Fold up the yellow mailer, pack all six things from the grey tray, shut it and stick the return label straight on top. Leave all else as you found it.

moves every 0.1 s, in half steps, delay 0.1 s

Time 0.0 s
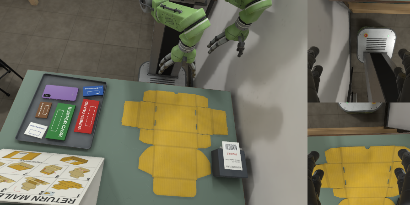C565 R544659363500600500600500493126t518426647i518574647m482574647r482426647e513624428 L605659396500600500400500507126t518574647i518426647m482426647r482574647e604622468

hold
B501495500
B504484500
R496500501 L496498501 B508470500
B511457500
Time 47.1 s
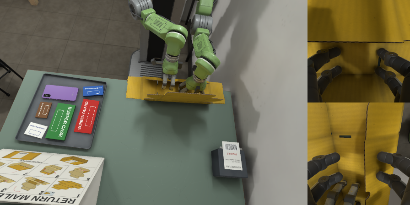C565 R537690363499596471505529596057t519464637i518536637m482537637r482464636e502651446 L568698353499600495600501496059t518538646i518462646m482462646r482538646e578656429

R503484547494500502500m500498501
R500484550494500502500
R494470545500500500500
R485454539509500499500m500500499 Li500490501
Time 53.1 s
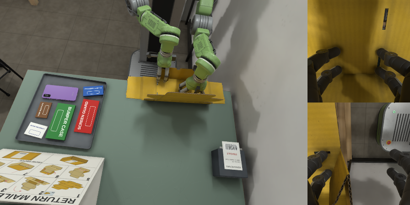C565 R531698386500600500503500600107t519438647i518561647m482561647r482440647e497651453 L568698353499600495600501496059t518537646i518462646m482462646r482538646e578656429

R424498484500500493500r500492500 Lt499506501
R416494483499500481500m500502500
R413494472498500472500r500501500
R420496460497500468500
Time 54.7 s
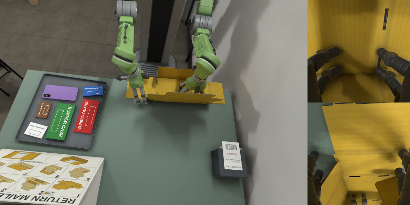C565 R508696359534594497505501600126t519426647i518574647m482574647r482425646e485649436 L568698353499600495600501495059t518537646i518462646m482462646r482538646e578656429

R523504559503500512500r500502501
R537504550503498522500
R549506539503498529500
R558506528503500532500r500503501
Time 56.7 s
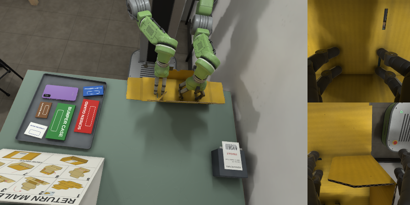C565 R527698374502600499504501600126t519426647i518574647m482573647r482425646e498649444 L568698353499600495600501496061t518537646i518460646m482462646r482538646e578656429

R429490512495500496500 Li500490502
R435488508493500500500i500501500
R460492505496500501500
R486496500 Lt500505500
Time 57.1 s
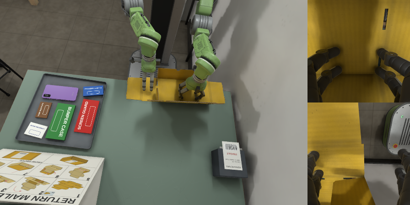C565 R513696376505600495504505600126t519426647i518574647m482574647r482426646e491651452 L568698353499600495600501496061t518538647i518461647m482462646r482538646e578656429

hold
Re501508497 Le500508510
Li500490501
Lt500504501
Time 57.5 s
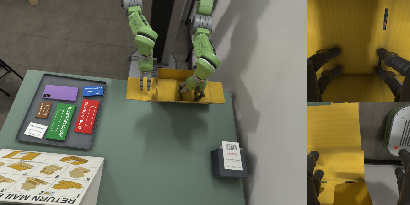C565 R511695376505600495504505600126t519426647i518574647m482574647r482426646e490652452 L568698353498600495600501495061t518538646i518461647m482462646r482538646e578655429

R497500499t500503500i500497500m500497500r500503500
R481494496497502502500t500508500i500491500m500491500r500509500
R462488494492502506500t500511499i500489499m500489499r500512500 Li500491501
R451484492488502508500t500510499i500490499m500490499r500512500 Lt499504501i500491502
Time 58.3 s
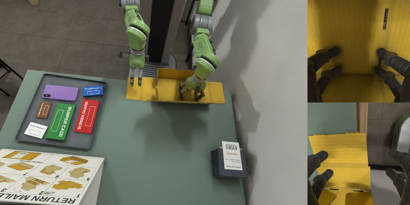C565 R498691374499599483508517598097t519442647i518555647m482555647r482446647e488655456 L568698353499600495600501495061t518538646i518461647m482462646r482538646e578655429

R464478493476522507500t500507500i500488500m500488500r500512500
R467484501474522508500t500508500i500488500m500488500r500511500
R468490507474522508500t500509500i500495500m500495500r500505500
R476502519477520506500t500509500i500496500m500496500r500503500 Li500492501
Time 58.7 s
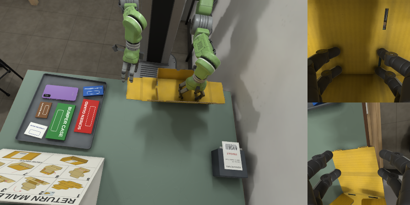C565 R490686372490594466521535591073t519451647i518540647m482540647r482461647e486658463 L568698353499600495600501496061t518538646i518461647m482462646r482538646e578655429

R484510526482514505500t500509500 Lt500503501
R491516530486510505500t500502499i500493499m500493499r500507499
R496520529488508503500t500512498i500478495m500477495r500522495
R496524527489506502500t500501500i500499500m500499500r500501500 Li500493502
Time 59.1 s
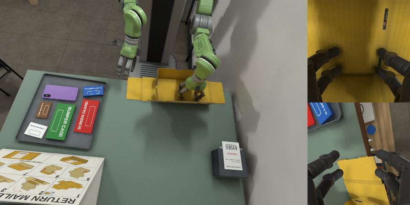C565 R486687377483588455530548582059t519461646i518536646m482536646r482465646e485662475 L568698353499600495600501495061t518538647i518461647m482462646r482538646e578655429

R499526523494504502500t500501500i500507501m500507501r500493501
R500526514496502501500t500498501 Li500494502
R502528506 Lt499503501
R500528500
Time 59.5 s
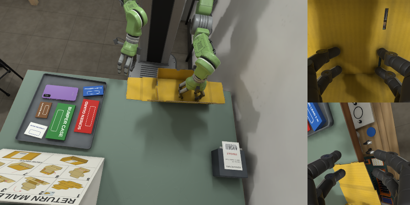C565 R485692382480585451532553578054t519464646i518534646m482534646r482466646e483664484 L568698353499600495600501495061t519538647i518461647m482462646r482538646e578655429

R501528497
R502526496
R502526496 Li500494501
R502516496 Lt500502500
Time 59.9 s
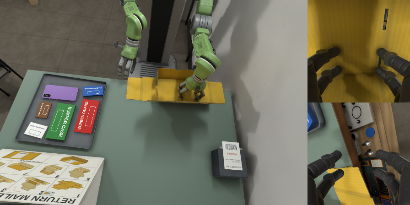C565 R485698382480585450532553578055t519464647i518536646m482536646r482465646e483665486 L568698353499600495600501496061t518538647i518461647m482462646r482538646e578655429

hold
hold
hold
R499500481
R496500462500498500500 Li500495501
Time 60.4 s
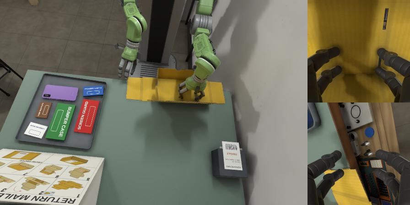C565 R485700382480584450532554578055t519464647i518536646m482536646r482465646e483665486 L568698353499600495600501495061t518538646i518461647m482462646r482538646e578655429

R495500453500496500500
R497498456
R498482465498496494500
R499462477498494487500
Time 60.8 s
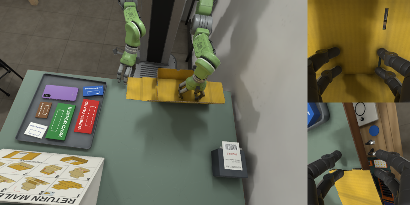C565 R484700373481585450531553579055t519464647i518536646m482536646r482465646e484666478 L568698353499600495600501495061t519538646i518461646m482462646r482538646e578655429

R504440488500494478500 Li500496502
R508428494503496469500
R514432495507498464500
R518444495510498462500m500498500 Lt499502501
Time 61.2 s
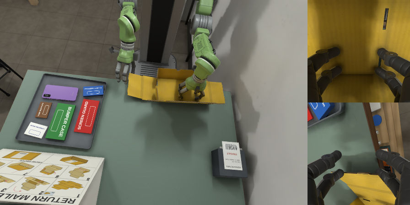C565 R485689370496586450536548580055t519464647i518536646m482537646r482464646e485663473 L568698353499600495600501495061t519538646i518461646m482462646r482538646e578655429

R523454494513502462500 Li500496502
R525464495516508463500
R527474496520512465500m500497500
R527480496522514468500
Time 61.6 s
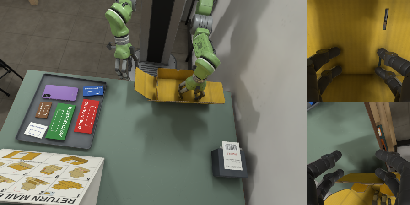C565 R491678369521588458550527583055t519464647i518536646m482537646r482464646e483655463 L568698353499600495600501496061t518538647i518462647m482462646r482538646e578655429

R527482496523516470500 Lt499501500
R522482497521516471500
R505472507514510481500
R487464516508506490500
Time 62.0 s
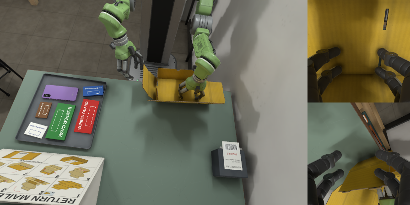C565 R496674369536588469562503579055t519464647i518536646m482535646r482464646e482649458 L568698353499600495600501496061t518538646i518462647m482462646r482538646e578655429

R488460515506506498500
R505462504510508500500 Li500496501
R525468490514512503500m500501500
R539474483517516503500m500502500e511472466
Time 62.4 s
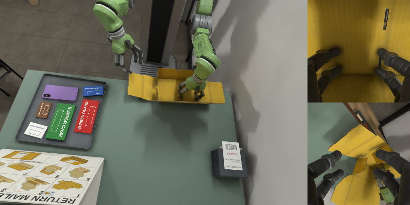C565 R494667372536589471565498576055t519464647i518536646m482534646r482464646e482645458 L568698353499600495600501496061t518538646i518462647m482462646r482538646e578655429

R545484481517524503500e513486462 Lt500501500e500506510
R547496480518530505500e518490466 Lt500501501i500497502
R548504482518534505500e521488471
R549510483516536506500 Lt500500501
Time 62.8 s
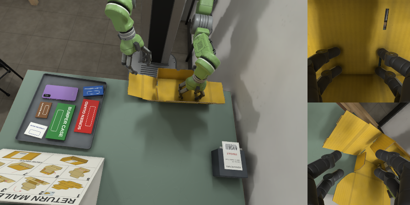C565 R503663368529593477577491563055t519464647i518536646m482536646r482464646e485641450 L568698353499600495600501496061t518538646i518461646m482462646r482538646e578655430

R549512483514536507500
R546512483516536509500
R545514484516536509500
R545520484513536508500
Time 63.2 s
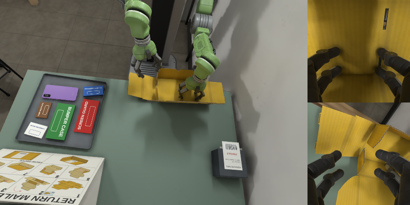C565 R514666364517597483593490536055t519464647i518536646m482536646r482464646e491636443 L568698353499600495600501495061t519538647i518461647m482462646r482538646e578654430

R545524484511536509500
R541528486511536512500
R537528487509532513500 Li500498501
R532526490505528511500
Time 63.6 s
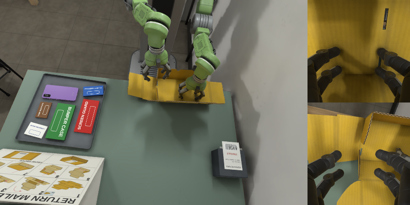C565 R522671362506599489599495512055t519464647i518536646m482536646r482464646e496634438 L568698353499600495600501495061t519538647i518461647m482462646r482538646e578654430

R520516494502518506500
hold
hold
hold
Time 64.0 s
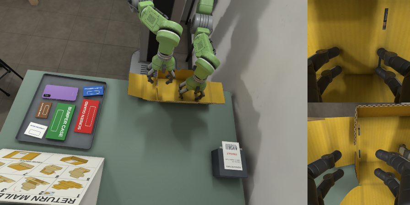C565 R526674361499600491600500498055t519464647i518536646m482536646r482464646e500632435 L568698353499600495600501495061t519538647i518461646m482462646r482538646e578654430

R499520498490500500500t500505500i500495500m500495500r500505500 Li500499501
R500540500483500500500i500490500
R498550501481498501500t500505500i500495500m500495500
R498548501483498500500t500505500i500495500m500495500r500505500
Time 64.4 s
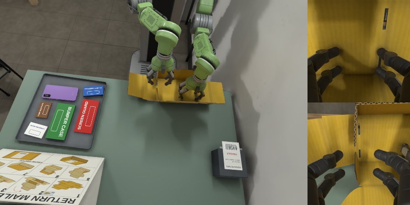C565 R526680360500599483600500499045t519469647i518530646m482532646r482468646e499640441 L568698353499600495600501495061t519538647i518461646m482462646r482538646e578654430

R498548501490500500500t500505500i500497500m500495500
R500546500t500501500i500500501m500499500r500501500
R502544499t500507498i500490498m500490498r500510498 Li500500501
R502538499t500501500i500499500m500498500r500502500 Li500500501
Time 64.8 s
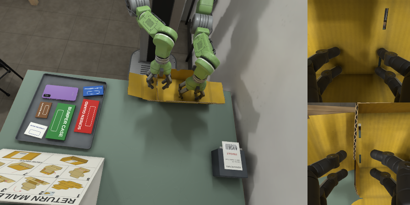C565 R526689360500597477600500499038t519473647i518527647m482528646r482472646e498645444 L568698353499600495600500495061t519538647i518461646m482462646r482538646e578654430

R500522500t500505499i500493498m500493499r500507499 Li500500502
R500508500t500498501i500503501m500503501r500498501
hold
hold
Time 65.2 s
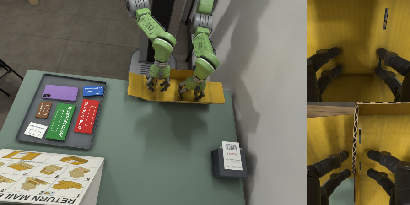C565 R526694360500597477600500499031t519476646i518523646m482523646r482477646e498647444 L568698353499600495600501495061t519538647i518462647m482462646r482538646e578654430

hold
Rr500499500
Rt500505500i500495500m500495500r500505500
Rr500505500 Li500500501
Rt500505500i500495500m500495500 Lt499500500
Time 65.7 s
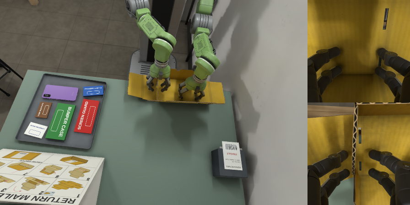C565 R526694360500597477600500499028t519478647i518522647m482523647r482478646e498647444 L568698353499600495600501495061t519538647i518462647m482462646r482538646e578654430

Rt500505500i500495500m500495500r500505500
Rt500505500i500495500m500495500
Rt500505500i500495500m500495500r500505500
Rt500505500i500495500m500495500r500505500
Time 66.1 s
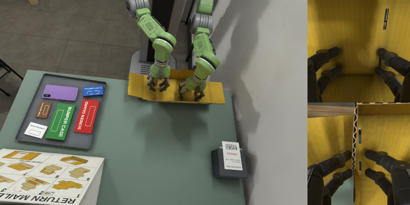C565 R526694360500597477600500499017t519484647i518517647m482518647r482482646e498647444 L568698353499600495600501496061t518538646i518462646m482462646r482538646e578654430

Rt500505500i500495500m500495500r500505500
Rt500505500i500495500m500495500r500505500 Li500501501
Rt500505500i500495500m500495500r500505500
Rt500505500i500495500m500495500r500505500 Li500501502
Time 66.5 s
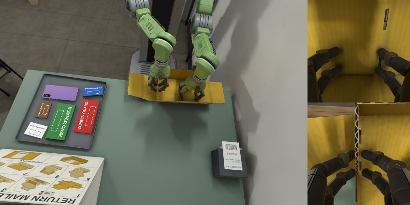C565 R526694360500597477600500499006t519490647i518511647m482512647r482488647e498647444 L568698353499600495600501496061t518538646i518462646m482462646r482538646e578654430

Rt500505500i500495500m500495500r500505500
Rt500501500i500497500m500495500r500505500
Rt500502499i500497499m500498499r500502499
Rt500506497i500491496m500493497r500507497 Lt500499501
Rt500510495i500486493m500488494r500512494
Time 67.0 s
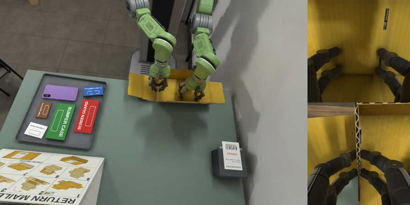C565 R526694360500597477600500499000t519493647i518508647m482508647r482492647e498647444 L568698353499600495600501496061t518538646i518462647m482462646r482538646e578654430

Rt500512495i500484492m500485493r500515493 Li500501501
Rt500511495m500486493
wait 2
R503504501508500502500 Lt500505500i500495501m500494500r500506500
R503510501517500500500 Lt500513500i500487501m500489500r500511500
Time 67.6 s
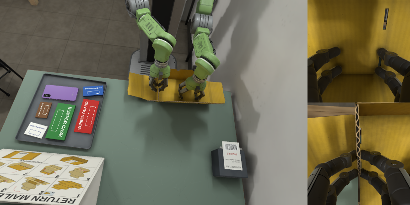C565 R526694360500597478600500499000t519494647i518508647m482507646r482493646e498647444 L568698353499600495600501495061t518538647i518462647m482462646r482538646e578654430

R502516499523500499500 Lt500521500i500479500m500484500r500516500
R503520498526500499500 Lt499528499i500472499m500485500r500515500
R507524500524500500500 Lt499531498i500470498
R513524501520500501500 Lt500532497i500479497
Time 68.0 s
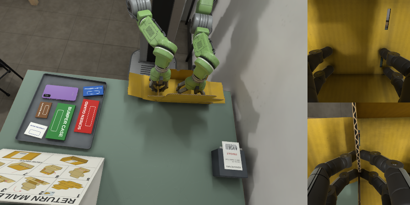C565 R527696360501600495600499499000t518494646i518508647m482507646r482493646e500641435 L566698353500600495600500495093t518547647i518437646m482444647r482556646e577654430

R520520501 Lt500530496i500501500
R527512501 L511514505t500522495i500509501
R521510505 L507494510498498501500t500500499i500513502
R508508504 L505468514496496501500t500486503i500513502
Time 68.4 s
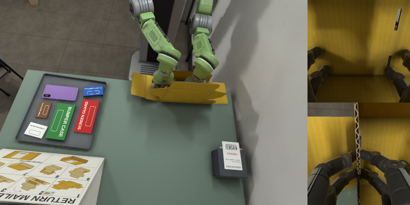C565 R531697360500600500600500499000t518494647i518508646m482506646r482493646e502639432 L568699353500600494600500495126t518576643i518433645m482441646r482555646e578655430

L501432519493496500500t500484503i500510501r500503500
R493506505 L497408524490496500500t500489502i500502500
R473506506 L497402524490498500500i500498500
R452506508 L496412527494502499500
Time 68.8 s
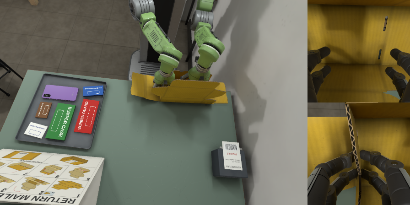C565 R531697360500600500600500499000t517494646i518508647m482506646r482493646e503639432 L568684357500599488600500499099t518559646i518444647m482442646r482558646e578653434

R438508508 L495448535499520498500t500499500
R435508508 L490484543503538498500
R434506509 L491502547505546497500
R432506507 L489502548504548495500
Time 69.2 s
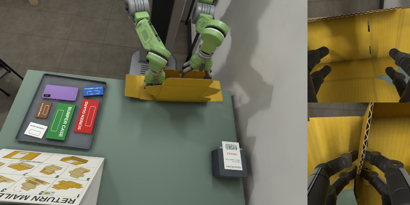C565 R519697361500600500600500499000t518494646i518508647m482506646r482492646e498641435 L567675364498599487598499480100t518558647i518442647m482442646r482558646e578647440

R432506507 L489502548504548495500
R432506507 L489504548505548497500
R434506509m499488494 L489504548505548497500
R437506507 L489504548505548497500
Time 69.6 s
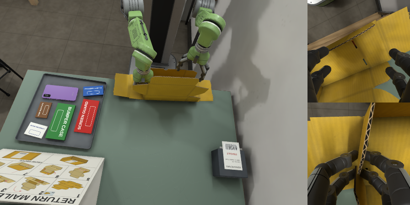C565 R503698362501600500600499499000t519494646i518508647m482507646r482492646e491642438 L565676376497600491582497443100t518558647i518442647m482442646r482558646e579645451

R448508506 L491504547505548497500
R466512506 L491504547505546497500
R482518505 L491502547504546495500e505496533
R492522506 L488502547504548495500e505500533
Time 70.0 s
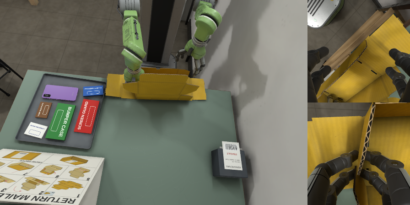C565 R496698362501600499600499499000t519495646i518509647m482507646r482493646e488643438 L563676386497600494558497418100t518558647i518442647m482442646r482558646e580643459

L488504547505548497500e506498530
L490504546505548497500e507498532
L488504547505548497500e507498532
Rm500486494 L489504544505546497500e509498530
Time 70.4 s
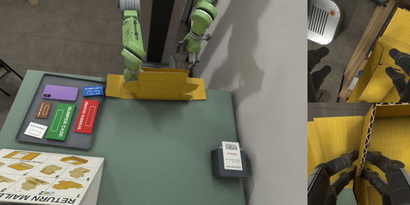C565 R496698362500600499600500499000t519495646i518509646m482507646r482493646e488643438 L561677395498600497529498404100t518558647i518442647m482442646r482558646e581643464

L489504541503544498500e509498528
L491504537503538498500e509500523
L494502523503522498500e505500514
Le502498503
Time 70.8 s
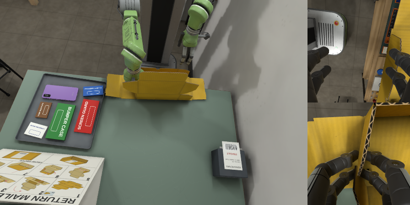C565 R496698362500600499600500499000t519495646i518509646m482507646r482493646e488643438 L559678404500600500499500400100t518558647i518442647m482442646r482558646e583643471

L497500499
L497500499500500500500
hold
hold
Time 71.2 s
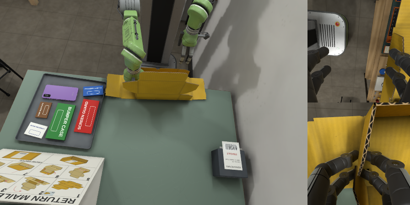C565 R496698362500600499600500499000t519495646i518509646m482507646r482493646e488643438 L559678404500600500499500400100t518558647i518442647m482442646r482558646e583643471

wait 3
L498500501
R496520505
hold
hold
L512516504
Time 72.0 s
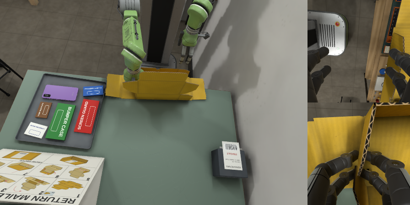C565 R496698362500600499600500499000t519495646i518509646m482507646r482493646e488643438 L559678404500600500499500400100t518558647i518442647m482442646r482558646e583643471

L527538508
Re501506504 L527566508e507542524
L517584500
L514576478500498500500
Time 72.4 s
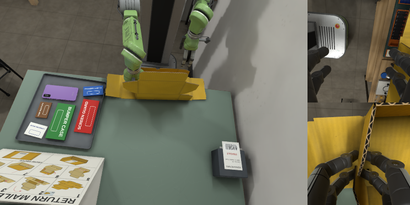C565 R496698362500600499600500499000t519495646i518509646m482507646r482493646e488643438 L564691405500600500499500400100t518558647i518442647m482442646r482558646e584652475

L516552455
L509526443
L499508438
L486498440499500498500
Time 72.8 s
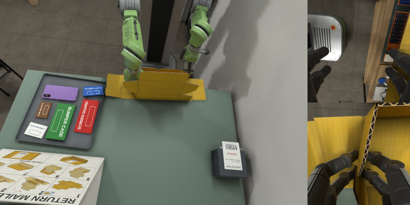C565 R496698362500600499600500499000t519495646i518509646m482507646r482492646e488643438 L566698394499600500499500400100t518558647i518442647m482442646r482557647e582656466

L473498443
L458498453
L448500466
L442500482r500503500
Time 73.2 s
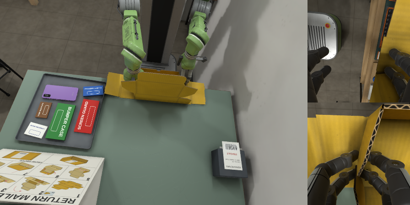C565 R496698362500600499600500498000t519495646i518509646m482506645r482492646e488643438 L560698385500600500500500400100t518558647i518442647m482442646r482557647e580656457

L439500496
L440500512
R498520504 L443500527
L453500537
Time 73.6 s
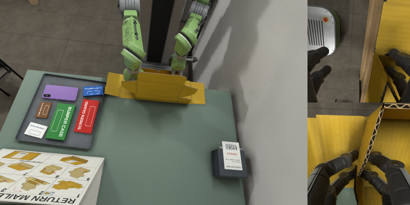C565 R496698362500600500600500499000t519495646i518509646m482506645r482492646e488643438 L548698385500600500500500400100t518558647i518442647m482442646r482560647e576656453

L465500541r500499500
L481500525r500498500
Lr500497500
L498500501r500495500
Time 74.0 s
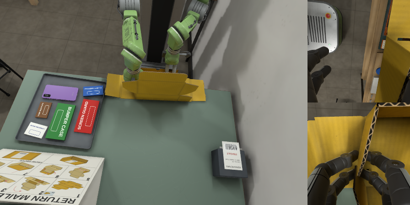C565 R496698362500600500600500499000t519495646i518508646m482507646r482492646e488643438 L542698391500600500500500400100t518558646i518442647m482442646r482561646e576657456

hold
Lr500494501
hold
Lr500493501
Lr500493501
Lr500492501
hold
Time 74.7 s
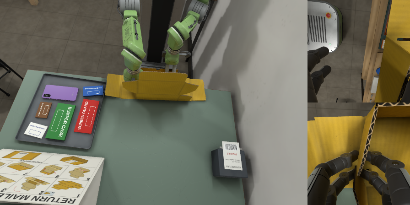C565 R496698362500600500600500499000t519495646i518508646m482507646r482493646e488643438 L542698391500600500500500400100t518558646i518442647m482442646r482561646e576657456

Lr500492502
Lr500492502
Lr500492502
Lr500492501
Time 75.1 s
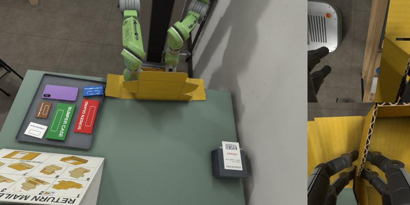C565 R496698362500600500600500499000t519495646i518508646m482507646r482493646e488643438 L541698391500600500500500400100t518558646i518442647m482442646r482559647e576657456

hold
hold
hold
hold
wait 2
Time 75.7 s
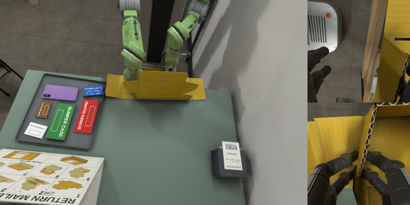C565 R496698362500600500600500499000t519495646i518508646m482507646r482493646e488643438 L541698391500600500500500400100t518558646i518442647m482442646r482558647e576657456

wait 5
L517500486t500506500i500494500m500494500r500500501
L537500472t500511500i500488500m500489500r500508501
L550500471500498500500t500514500i500485500m500486500r500516501
L560500478501498502500m500490500r500515499
